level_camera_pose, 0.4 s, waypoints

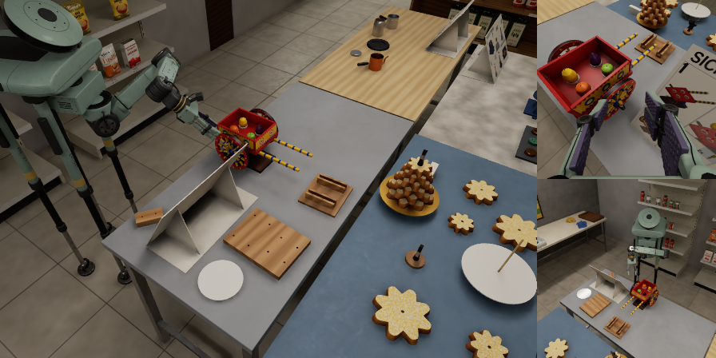R -210 890 1175, 67 73 7, 13 -3 -99, 56. Base. Camera 1140, 0 70 71, 100 0 0
R448722544567573507513497401056 B500500500

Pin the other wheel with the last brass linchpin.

R447719544570571508511500401070
